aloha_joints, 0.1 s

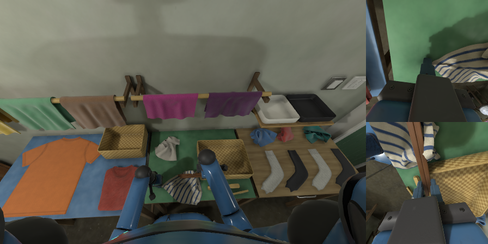R joints -19 -9 114 -5 -106 -71, 358 -142 888, 0 -10 -100, 100 -3 1, 21. L joints -10 -14 101 12 -84 8, 338 125 794, 0 -21 -98, -1 -98 21, 0. Torso joints 765. Base. Head -3 52. Camera 104 -4 1685, 62 -3 -78, -5 -100 0
[-0.169, -0.247, 1.756, 0.209, -1.475, 0.148, 0.00, -0.329, -0.162, 1.991, -0.096, -1.857, -1.233, 0.22, 0.765, 0.000, 0.000, 0.000, -0.053, 0.900]

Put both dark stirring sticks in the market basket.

[-0.169, -0.245, 1.746, 0.208, -1.466, 0.146, 0.01, -0.314, -0.164, 1.993, -0.099, -1.858, -1.248, 0.16, 0.765, 0.000, 0.000, 0.000, -0.053, 0.900]
